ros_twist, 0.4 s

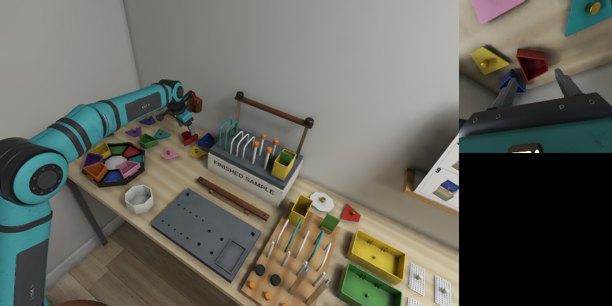R 921 -246 73, 24 -18 -95, 60 80 0, 76. Base. Camera 45 -512 764, 73 5 -68, 13 -99 7

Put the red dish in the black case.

twist: {linear: {x: 0.000, y: -0.001, z: -0.002}, angular: {x: 0.00, y: -0.01, z: -0.01}}
gripper: {position: 0.076}
cmd_vel: {linear: {x: 0.000, y: 0.000}, angular: {z: 0.000}}
